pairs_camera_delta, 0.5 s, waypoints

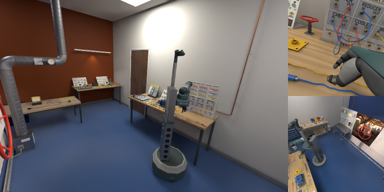R 690 283 2119, -21 73 64, 86 -17 48, 14, tips 15 27 125, 16 67 125, 6 44 74. Base. Camera 1711, 5 -96 -28

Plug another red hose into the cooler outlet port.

position x=-94 y=+8 z=+10 rotation rx=+5.9 ry=-4.6 rz=+8.8 thumb thumb_x=+0 thumb_y=+0 thumb_z=+0 index index_x=+0 index_y=+0 index_z=+0 middle middle_x=+0 middle_y=+0 middle_z=+1 | base forward=+0 left=+0 turn_left=+0.0
